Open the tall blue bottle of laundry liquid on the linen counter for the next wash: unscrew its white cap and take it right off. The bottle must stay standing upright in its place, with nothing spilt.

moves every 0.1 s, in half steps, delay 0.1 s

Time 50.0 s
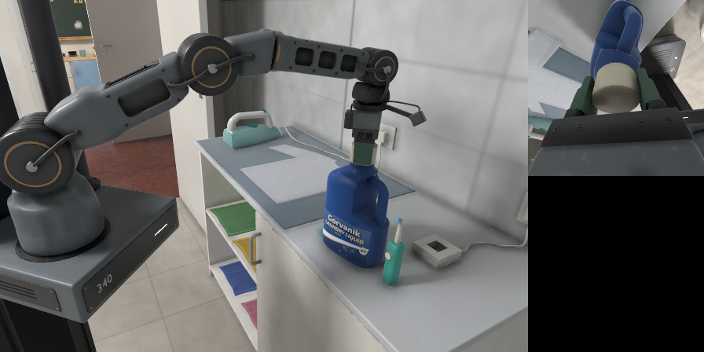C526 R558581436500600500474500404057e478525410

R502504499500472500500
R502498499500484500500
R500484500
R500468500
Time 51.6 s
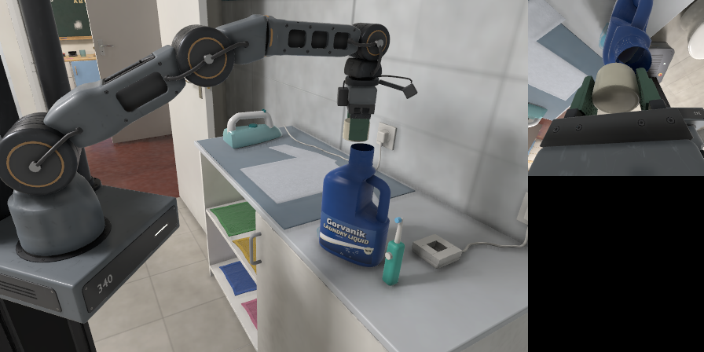C526 R552570448500600500487500401057e473520415

R441498606
R442512607
R444528604
R450554594
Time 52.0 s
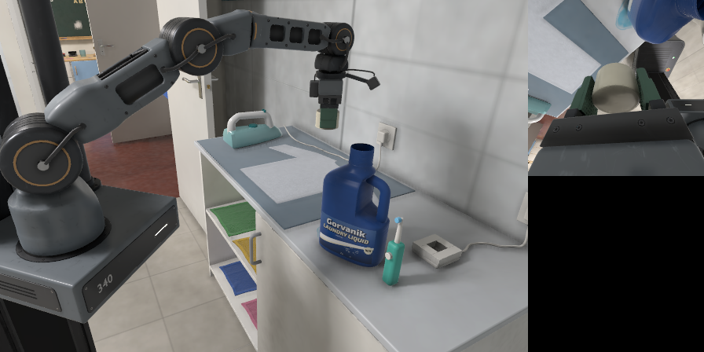C526 R537574474500600500487500401057e467519425

R458580580
R470604556
R481618534
R493622516
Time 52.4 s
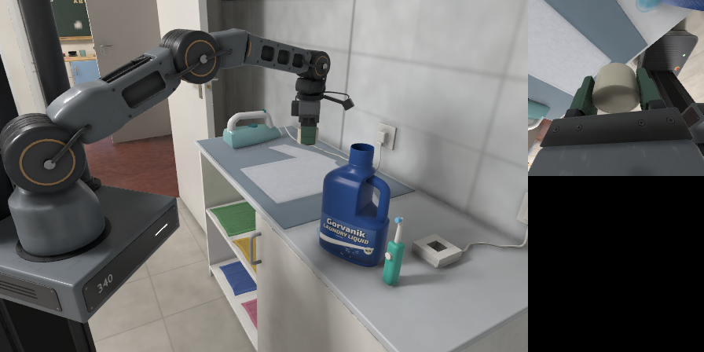C526 R531594484500600500487500401057e466526433

R500624504
R501626502
R500624500
R500614500
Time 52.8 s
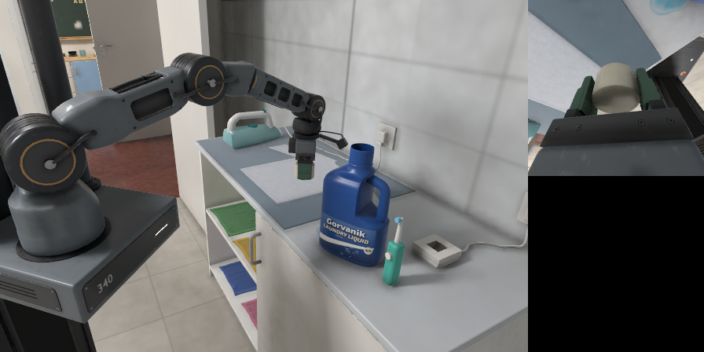C526 R531621485499600500487500401057e469540436

R503598501
R502576499
R500556500
R500536500
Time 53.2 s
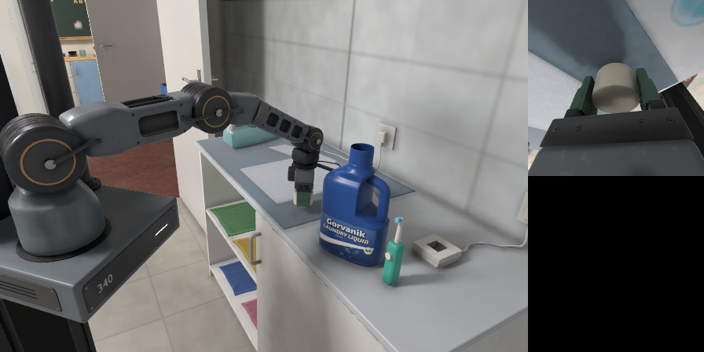C526 R531639485500600500487500401057e471553437

R500526500
R502518499
R500514500500498500500
R500506500
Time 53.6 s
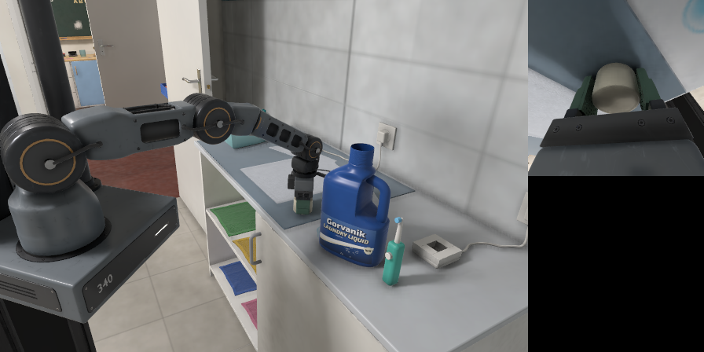C526 R531643485500600500487500401057e471557437

hold
hold
R500506500500500500513
hold
hold
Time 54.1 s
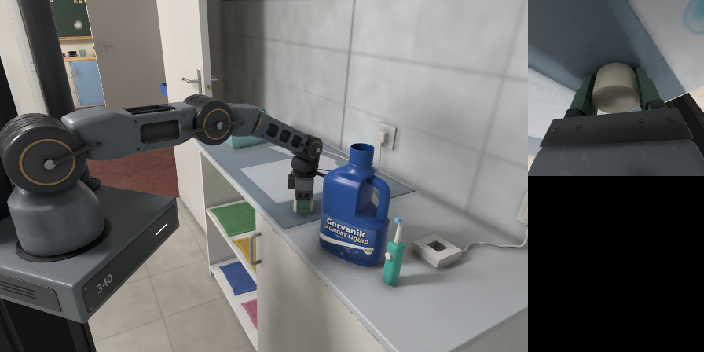C526 R531643485500600500487500401057e471558437

hold
hold
hold
R499484498500500500525
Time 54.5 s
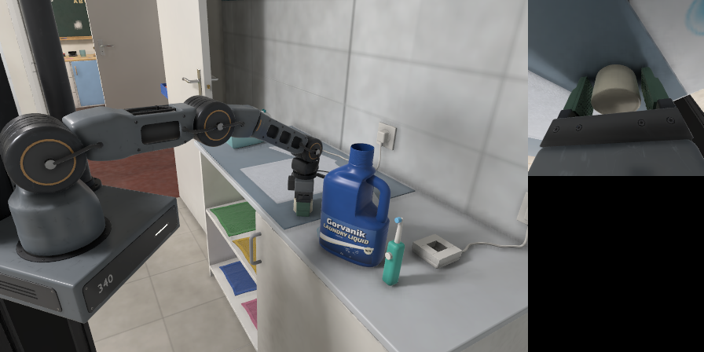C526 R531644485500600500487500401070e471558437

R499458498
R500434500505500493500
R499420498515500482500
R496412498522500474500
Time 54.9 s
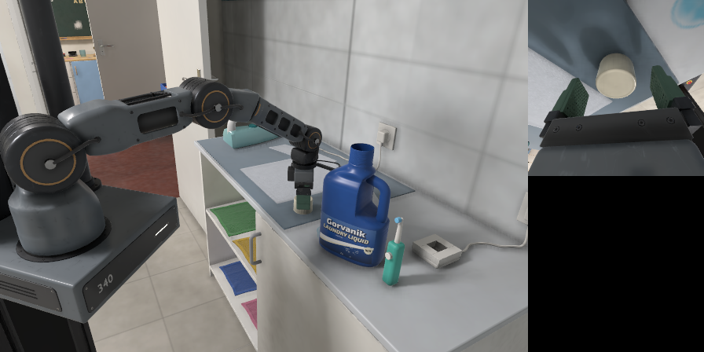C526 R531631485507600505488506401094e470540436

R492410493527500466500
R486414492529500462500
R484434488522500471500
R486460487513500483500
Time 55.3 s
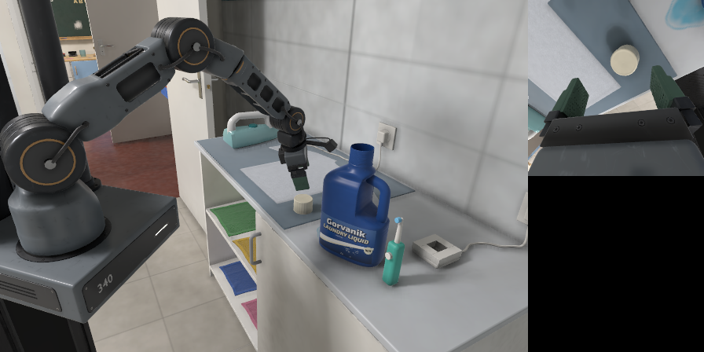C526 R529613483531592524492528404094e461515429

R493484492
R496496498502500499500
hold
R500502500
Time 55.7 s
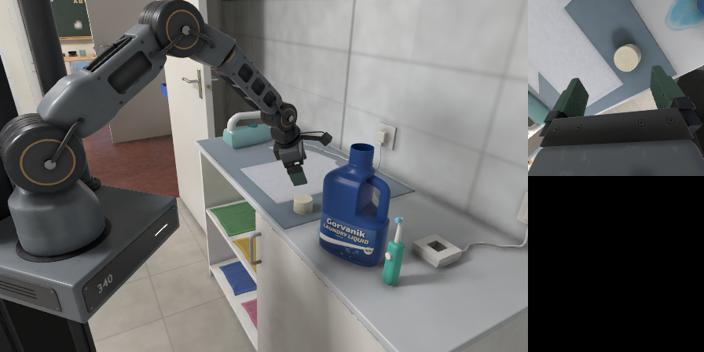C526 R528611483533590527493531405094e460512428

hold
hold
hold
hold
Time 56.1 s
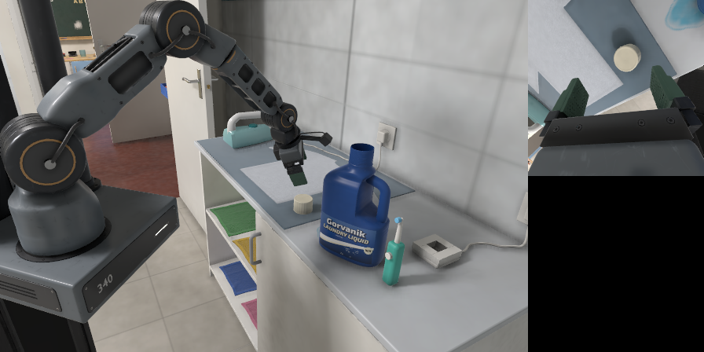C526 R528611483533591526493531405094e460512428

hold
hold
hold
hold
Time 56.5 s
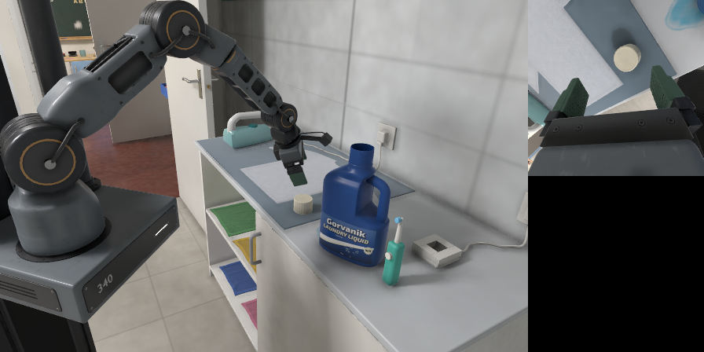C526 R528611483533591526493531405094e460512428

done
